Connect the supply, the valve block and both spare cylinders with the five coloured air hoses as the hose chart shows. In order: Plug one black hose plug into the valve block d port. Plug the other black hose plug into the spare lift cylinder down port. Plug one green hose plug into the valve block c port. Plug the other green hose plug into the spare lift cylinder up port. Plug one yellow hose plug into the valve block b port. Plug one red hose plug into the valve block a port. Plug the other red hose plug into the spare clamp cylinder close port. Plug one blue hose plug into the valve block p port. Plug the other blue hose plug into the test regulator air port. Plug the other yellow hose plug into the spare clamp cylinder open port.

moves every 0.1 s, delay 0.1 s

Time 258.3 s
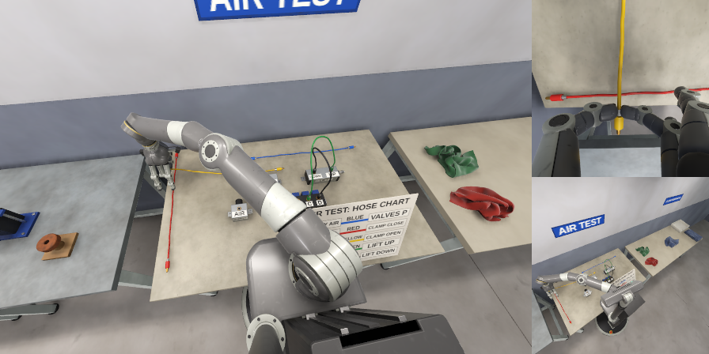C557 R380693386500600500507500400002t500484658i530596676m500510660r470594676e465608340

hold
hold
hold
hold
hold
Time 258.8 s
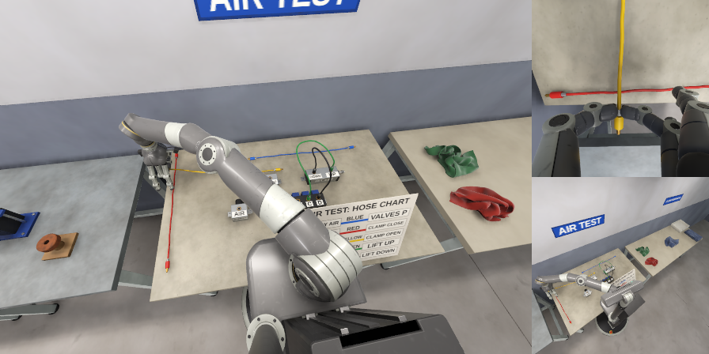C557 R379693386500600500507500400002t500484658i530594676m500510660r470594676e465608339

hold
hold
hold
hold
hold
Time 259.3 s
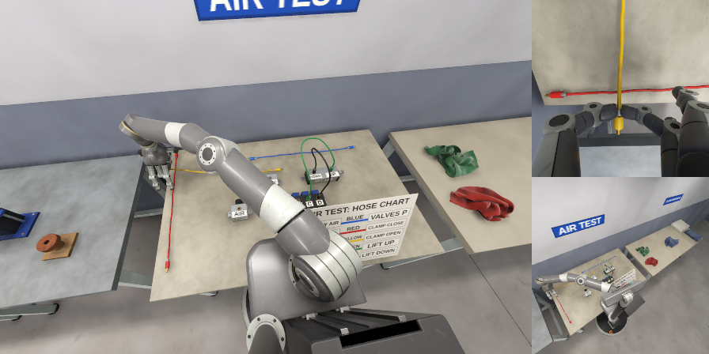C557 R379693386500600500507500400002t500484658i530594676m500510660r470594676e465608339

hold
hold
R505500501500499500500
R511501501
R520501502
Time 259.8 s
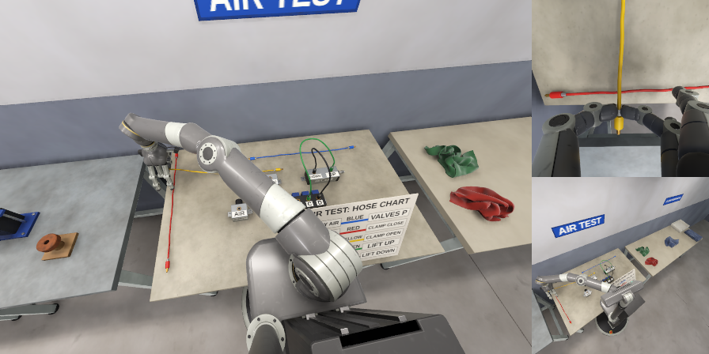C557 R381693387500600500508500400002t500484658i530594676m500510660r470594676e468606342

R527501502
R536501503m500489494
R543501503499499500500m500490495e544479524
R548501503t500508496m500488494e548480522
R551502503t500509495m500487492e548480518
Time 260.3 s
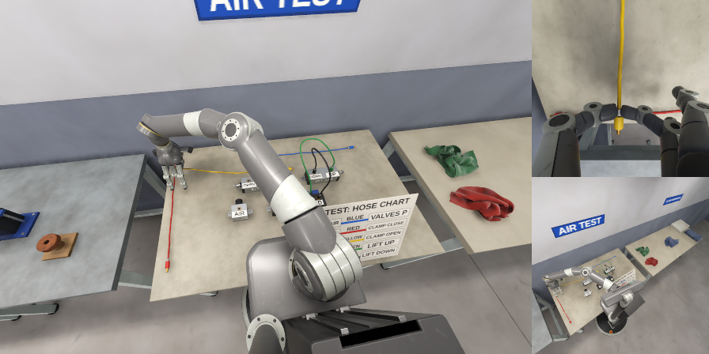C557 R399694388500600501509501400002t500484658i530594676m500510660r470594676e489594354

R553502503499499500500t500510494m500485491e547481515
R553502504t500512493m500483489e546483511
R553501505t500513492m500481488e544484508
R552499505t500512493m500482489e543485505
R552494505t500508495i500499501m500487493r500498501e543484502
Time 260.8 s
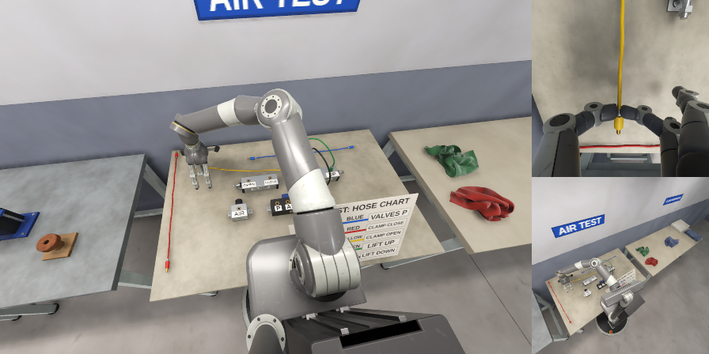C557 R428695390499600501510501400001t500485658i530594676m500509659r470594676e515584359

R552492506t500506497m500491495e542484499
R552491506t500507496i500499500m500489494r500499500e541483496
R552491506t500508495i500500499m500487493r500501500e540483493
R551491505500502499500t500507496m500490495r500501500e539485492
R551492505t500508496m500488494r500501500
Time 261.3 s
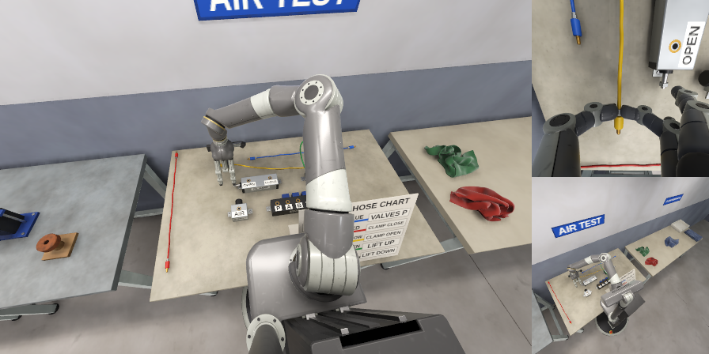C557 R456690393499600501509501400001t500485658i530593677m500509660r470594677e539574357

R552494505499502499500t500507496i500501500m500489494
R553495503499503500500m500490494
R551493496499505500500
R549492488499505499500e535484480
R544491478500506499500e533482476
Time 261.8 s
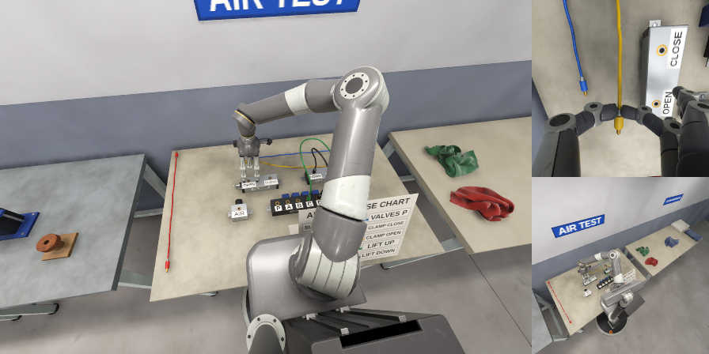C557 R485687393499600500503500400001t500485658i530594676m500509660r470594677e559566348

R539489472500507499500t500508495m500488493r500501500
R533482472499504494500t500508496m500489494
R527477475499501488500t500509495m500487493
R522480479499499484500t500510494m500485491
R520484481498499482500t500511493m500483489
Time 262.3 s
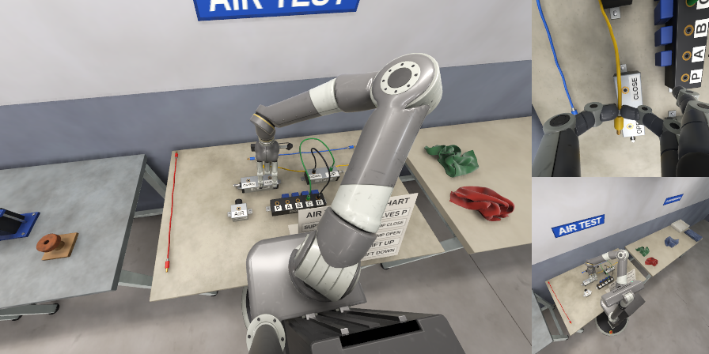C557 R504678379511599501496501400001t500485658i530594676m500509660r470595677e563550334

R521488482498499480500t500512492m500481488
R521490482499499480500t500514492m500480487
R521492481499499480500e472492500
R522493480499499480500m500480487e474496502
R522496481499499480500
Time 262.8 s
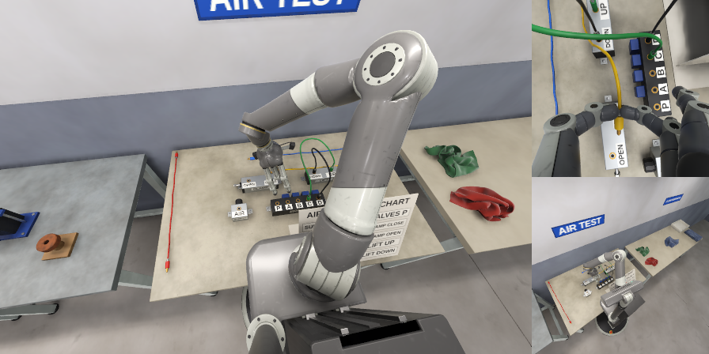C557 R517672369544590499498500400000t500486658i530594676m500509660r470595677e548544332

R521497481500499480500
R521499480500499480500
R523501480500499480500
R523504480500499480500
R522507480500499480500
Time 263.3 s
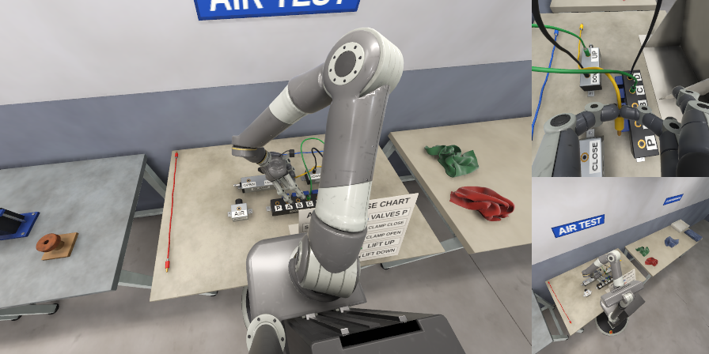C557 R531671358573569500500500400000t500486658i530594676m500509660r470595677e535546336

R520513481500499480500e472528528
R518518483500499481500
R513522489500499484500
R507523493501499487500
R503520496501500492500
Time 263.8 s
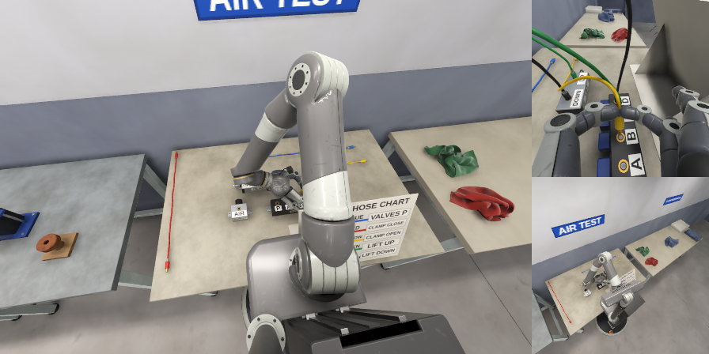C557 R541679349591542501502500400000t500486658i530594676m500509660r470595677e520564350

R501515498500500497500t500512493m500481489r500499500
R501509500t500511494m500483490
R500504500t500507496i500498501m500488494r500498500
Ri500499501m500490494
R500500500t500507496
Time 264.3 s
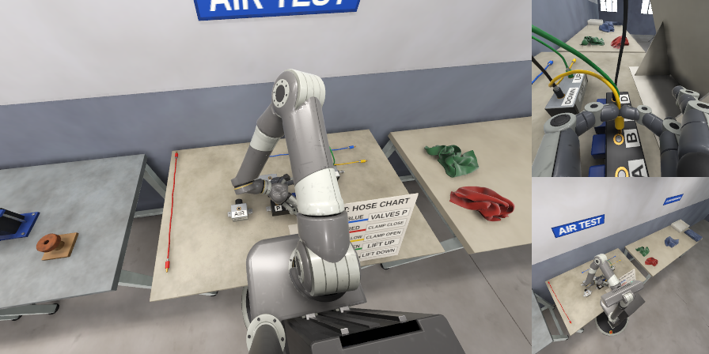C557 R541685348593537502502500400001t500485659i530594677m500509660r470593677e517569353

Ri500501500m500489494r500501500
hold
hold
hold
hold
R498503501
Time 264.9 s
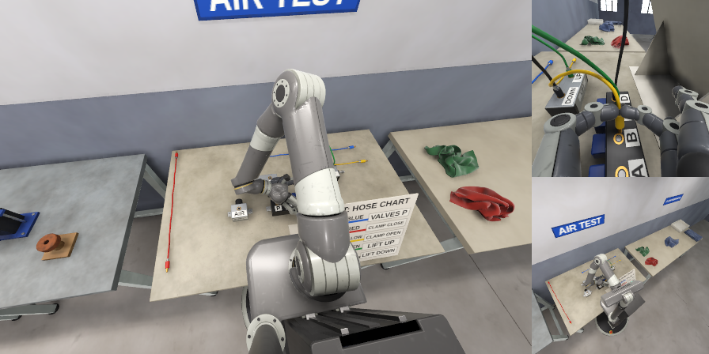C557 R541685348593537502502500400001t500485659i530594677m500510660r470594677e517569353

R496505501500501500500
R496506501e500508504
R498505501e501507504
R499504500
R498503500
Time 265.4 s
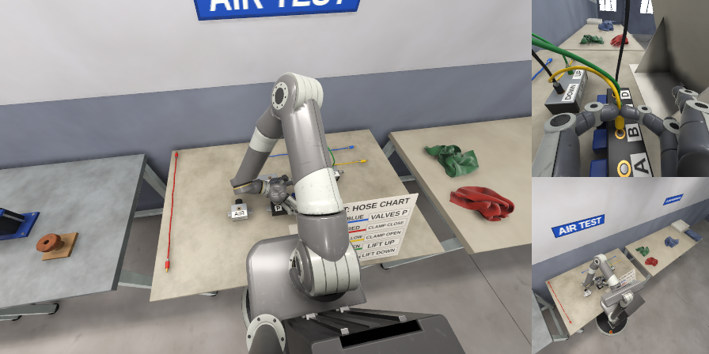C557 R540688349593537501501500400001t500485659i530594677m500510660r470594677e516572355

R498503500
R498503500
R498502499
R496501499t500508495i500500499m500487493r500501499
R493501499t500510494m500485491
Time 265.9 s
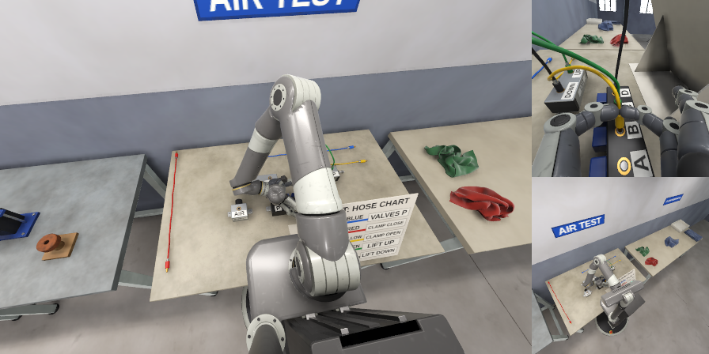C557 R539688349593537501501500400001t500485659i530594677m500509660r470594677e515573355

R491502499t500509494i500501499
R489502499t500507496i500505498m500489494r500505498
R489502498t500506496i500509496m500492495r500509496
R491502498500499501500t500507496i500511494m500491495r500511495
Ri500510495m500490494r500509495
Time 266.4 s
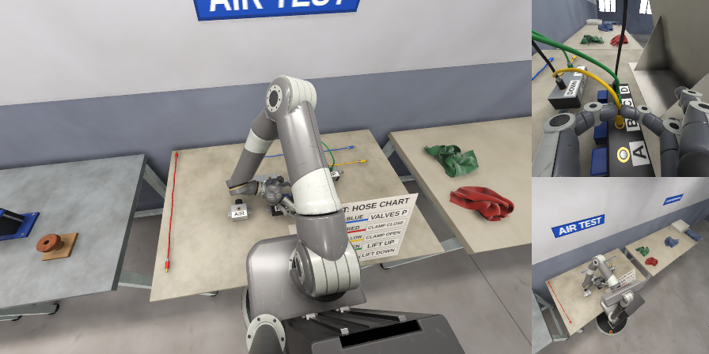C557 R535688348593537501501501400002t500484659i530602673m500510661r470602673e513574355

Rt500508495i500507496m500489493r500506496
R499501499t500509495m500488493
hold
Rt500510494i500499500m500487492r500500501
R499501499i500499501m500486491r500499501
R500502497t500511494m500485491
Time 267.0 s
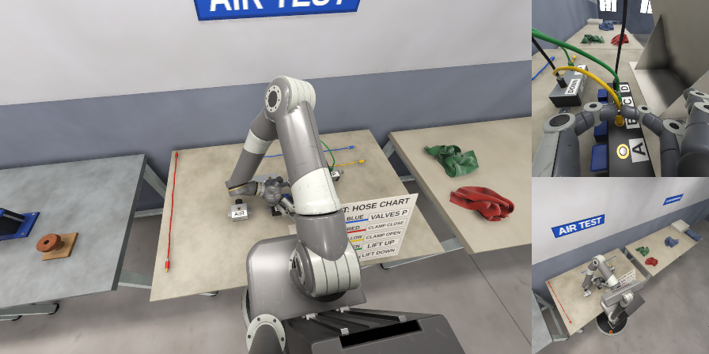C557 R535689348593537502501501400002t500484659i530608669m500510661r470609669e513574355

R500503496t500511493m500485490
R500504496t500512493m500484490
R499506497i500499500
R497506498t500513492m500483489r500499500
R496507499i500498501m500483489r500498501
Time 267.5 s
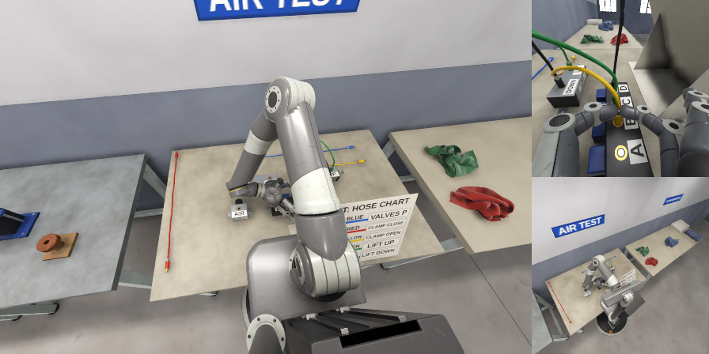C557 R535690347593537502501502400002t500484660i530607670m500509661r470607670e512575355

R497508499t500514491i500498501m500482488
R497507498
R497508498t500515491i500498501m500480487r500498501
R498510499i500498501r500497502
Rt500516490i500497502m500479486
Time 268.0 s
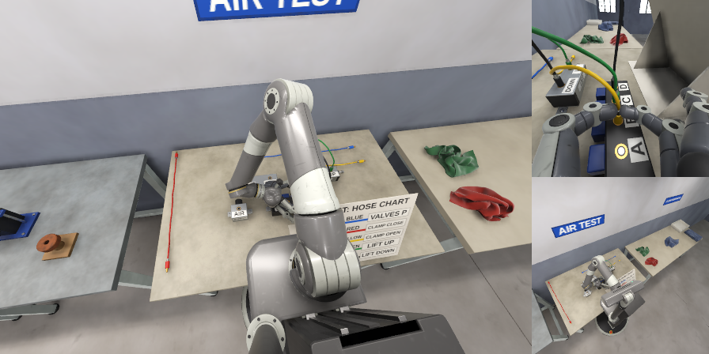C557 R535691348593537501501502400002t500483660i530604671m500508661r470604671e512576356

R497511499e503511505
Rt500517490i500497502m500478485r500497501e503511505
hold
Rt500518489i500497501m500477484r500497501
hold
R497510499t500519488i500497501m500476482r500498501
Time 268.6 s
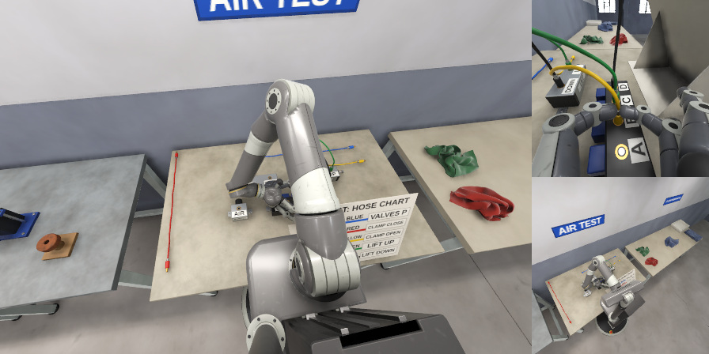C557 R535691348593536501500503400002t500483659i530599674m500508661r470599674e513577357

R497506499
R497501500t500520488i500498501m500475482r500497502
R497499500
R497498500i500497501m500474481r500497502
R497498499
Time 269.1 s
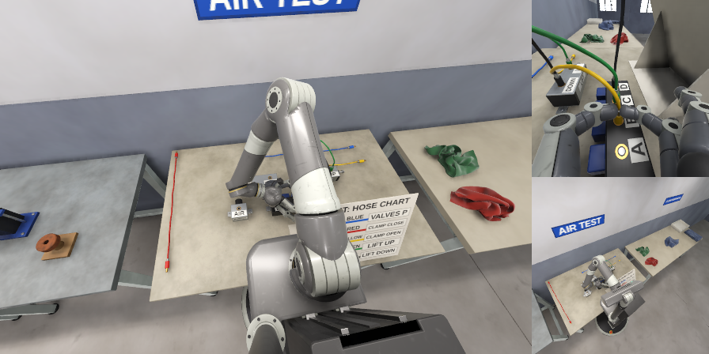C557 R535690348593537502501501400000t500485659i530596675m500509661r470596676e513575355

hold
R498498499
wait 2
Rt500511492i500508497m500482487r500508496
R498499499t500498496i500519490m500501495r500517491
Rt500489499i500524486m500514498r500528482
Rt500487500i500522485m500517499r500521485
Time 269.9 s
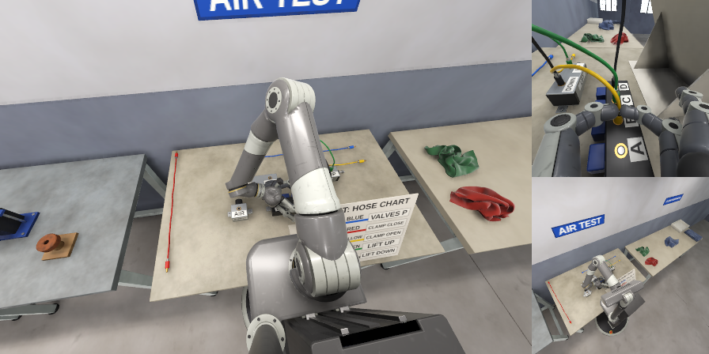C557 R535690347593537501502500400003t500484658i530606670m500510660r470606671e513575355

Rt500489501i500514489r500513489
R500500501t500495500m500507501r500505496
R497498501m500501500r500503497
R492494500i500503497r500505496
R485489499
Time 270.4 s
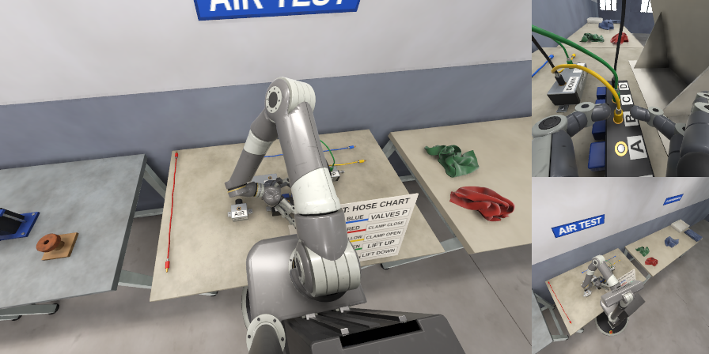C557 R534689347593538502502500400029t500473658i530622659m500525660r470622659e512574355

R479484499
R473478499
R469474497499500500500e488483487
R464481490497497503500e488488489
R460492483495494506500e487493491
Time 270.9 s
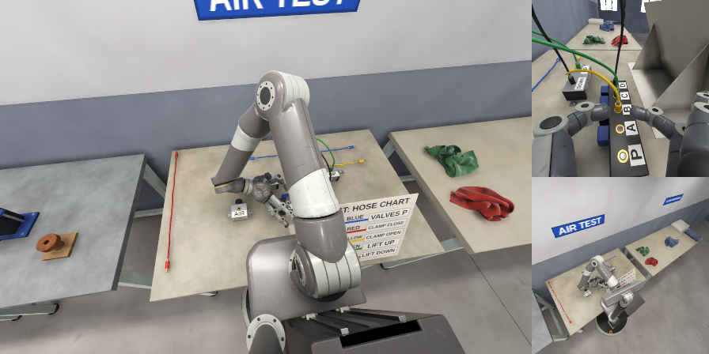C557 R520678346592539502502499400028t500473658i530622659m500525660r470625657e506566349

R460498480494491509500e489495492
R462501481492489510500e493494494
R464502481491488511500e495495495
R463503481491488511500e496497496
R462503480491488511500e495498497
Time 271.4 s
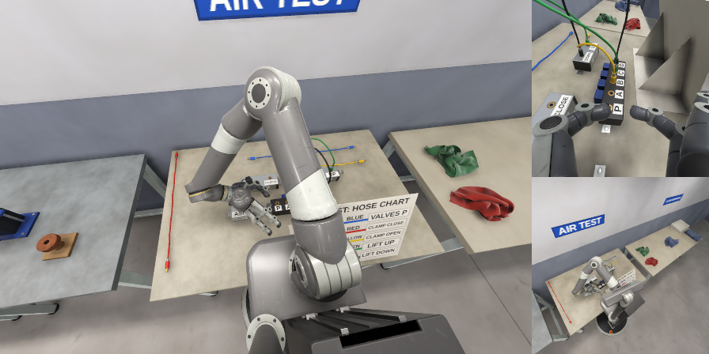C557 R498678336582556513523488404028t500473658i530622659m500525660r470625657e501564345

R461503480491489511500e494499497
R461503480491489511500e494501498
R460504480491488510500e492503499
R459504479491488510500e490505499
R459504479491488510500e490506499
